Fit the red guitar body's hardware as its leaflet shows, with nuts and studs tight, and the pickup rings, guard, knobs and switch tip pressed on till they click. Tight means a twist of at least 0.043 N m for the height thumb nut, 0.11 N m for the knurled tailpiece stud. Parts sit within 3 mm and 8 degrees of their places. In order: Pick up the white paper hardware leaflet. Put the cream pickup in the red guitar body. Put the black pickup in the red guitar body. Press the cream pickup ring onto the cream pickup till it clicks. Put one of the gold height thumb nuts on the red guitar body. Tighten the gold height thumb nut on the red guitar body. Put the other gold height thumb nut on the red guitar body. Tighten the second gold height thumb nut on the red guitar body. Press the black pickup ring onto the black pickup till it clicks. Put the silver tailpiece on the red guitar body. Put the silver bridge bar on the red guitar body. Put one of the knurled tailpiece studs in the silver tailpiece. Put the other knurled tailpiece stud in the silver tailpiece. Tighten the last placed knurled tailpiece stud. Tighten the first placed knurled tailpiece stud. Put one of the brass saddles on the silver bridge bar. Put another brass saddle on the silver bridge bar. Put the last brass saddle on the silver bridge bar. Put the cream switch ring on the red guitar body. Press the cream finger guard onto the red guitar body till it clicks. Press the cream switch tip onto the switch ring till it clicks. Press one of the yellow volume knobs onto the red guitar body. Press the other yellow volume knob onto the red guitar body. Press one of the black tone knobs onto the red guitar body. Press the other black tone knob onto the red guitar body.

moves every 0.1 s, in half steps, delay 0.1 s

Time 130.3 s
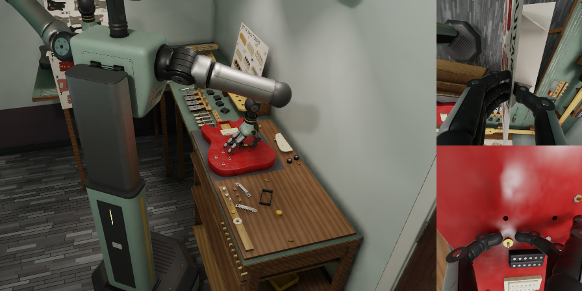C536 R541767617493600497407493464018t500481629i523602629m500517631r477603629e556661555 L351681702497600506459493591000t500509644i523494646m500494646r477494646e298601649

R489498534
R475498521m500496499
R470498498m500495499
R477498476m500498500
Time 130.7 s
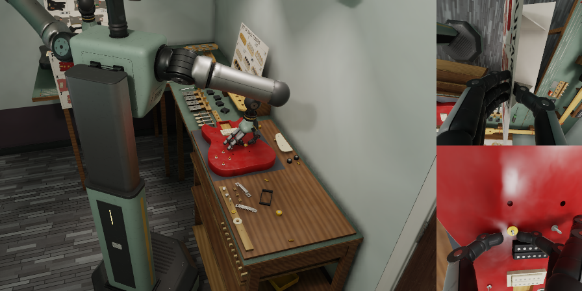C536 R539767623493600497407493464019t500482629i523602629m500518631r477603629e556663560 L350681703497600506459493591000t500509644i523494646m500494646r477494646e299601649

R493496464
R511498462
R523504466
R525506491t500504499
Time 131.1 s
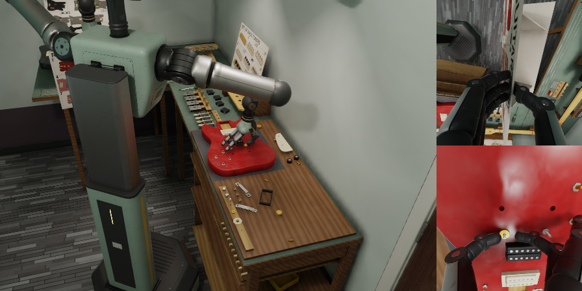C536 R538766619494600498407493464021t500478630i523602629m500516631r477603629e556661556 L350681703497600506459493591000t500509644i523494646m500494646r477494646e298601649

R522502519t500502499
R505500533
R489498534
R476496523
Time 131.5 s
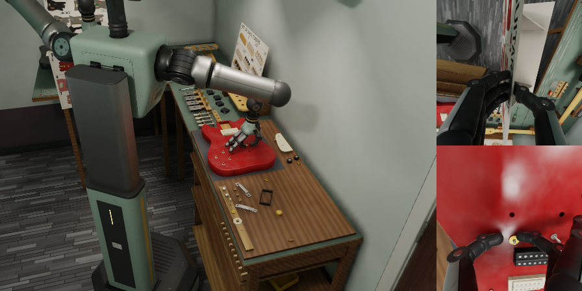C536 R541767620493600497407492464021t500482629i523602629m500520632r477603629e556662558 L351681702497600506459493591000t500509644i523494646m500494646r477494646e299601649

R470498498m500495498
R476498478m500498499
R492496462
R511498462m500501500
